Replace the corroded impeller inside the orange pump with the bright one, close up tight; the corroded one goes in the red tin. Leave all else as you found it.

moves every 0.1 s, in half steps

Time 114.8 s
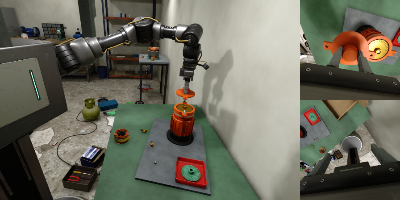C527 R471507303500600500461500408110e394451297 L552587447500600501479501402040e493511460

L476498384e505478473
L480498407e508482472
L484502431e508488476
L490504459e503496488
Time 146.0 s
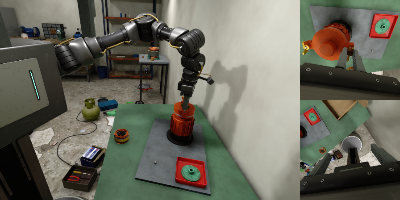C527 R470507303500600500461500408110e394451297 L545590411500600500463500407017e498508447

L498504499
L498508499
L498514499
L500516500
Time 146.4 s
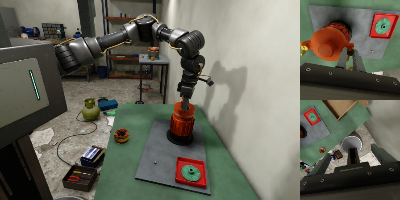C527 R470507303500600500461500408110e394451297 L545592410500600500463500407017e498509447

hold
hold
hold
hold
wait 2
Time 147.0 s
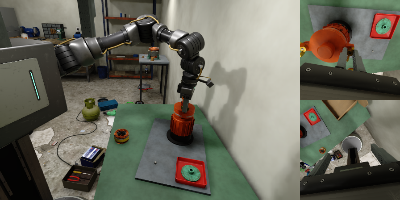C527 R471507303500600500461500408110e394451297 L545593411500600500463500407017e498510447

L498504499
L498508499
L500510500
L499506502500506500500
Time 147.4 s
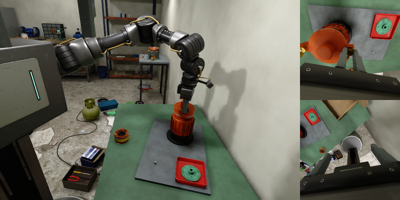C527 R471507303500600500461500408110e394451297 L545594411500600500463500407016e498510447

L497504501500538500500e497490498
L497504501500576500500
L497504501499600502500
L497502501499606502500
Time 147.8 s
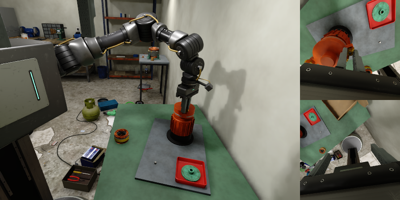C527 R470507303500600500461500408110e394451297 L545594411500600500430500429016e498508447

L497502501500606500500
L497502501500608500500
L498502499502606501500e503506499
L498502499502602501500
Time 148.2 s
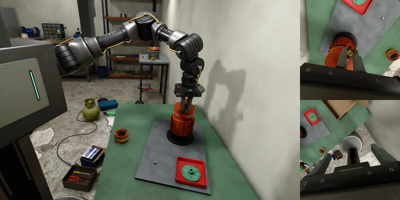C527 R470507303500600500461500408110e394451297 L545594411500600500400500499016e497507446

L497502501500568500500
hold
hold
hold
L497502501500500500510
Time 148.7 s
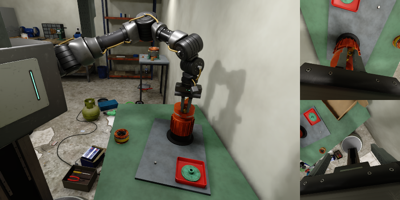C527 R471507303500600500461500408110e394451297 L545594411501600500402501521016e497507447

hold
hold
hold
L500498500
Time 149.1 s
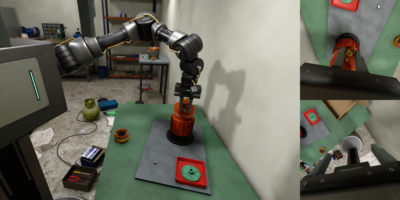C527 R470507303500600500461500408110e394451297 L545595411501600500402501521026e497507447

L501484498
L498470499
L493464496
L483470494500500500474
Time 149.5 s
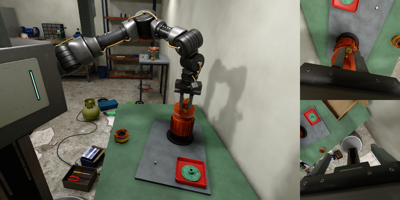C527 R471507303500600500461500408110e394451297 L544590410501600500402501521026e496505447

L472482488
L465496488
L472508499
L483514516
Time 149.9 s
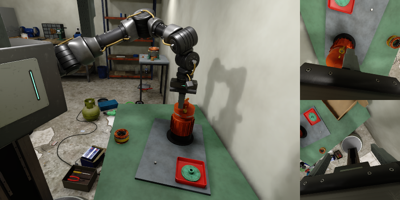C527 R470507303500600500461500408110e394451297 L538589409501600500402501521000e495504450

L496518528
L507516535
L527510536
L545504530
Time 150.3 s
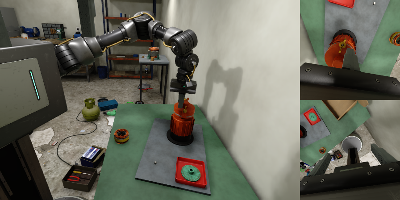C527 R470507303500600500461500408110e394451297 L541592416500600500402501521000e494507453

L555502510
L556500485
L544500459
L523500444
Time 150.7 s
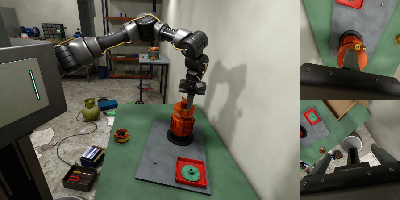C527 R470507303500600500461500408110e394451297 L551592412500600500402500521000e498508445

L494500442
L468500449e500490488
L449498473500500500500
L438498497
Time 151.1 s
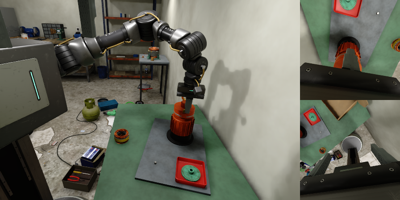C527 R471507303500600500461500408110e394451297 L545592405501600500402500521000e499506442

L446498526
L462500547
L491500560
L515502559
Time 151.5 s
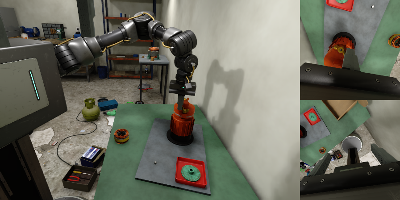C527 R470507303500600500461500408110e394451297 L539592413501600500402501521000e495507452

L543502541
L557502519
L558500487
L549500462
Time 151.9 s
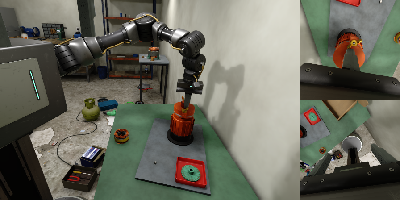C527 R470507303500600500461500408110e394451297 L547592416500600500402500521000e497508448

L526500443
L498500440e510492461
L468498449
L449498468
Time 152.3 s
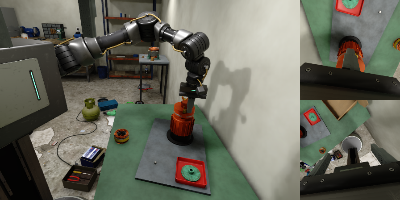C527 R471507303500600500461500408110e394451297 L548592405500600500402500521000e500507440

L441498496
L444500522
L462500547
L485500559
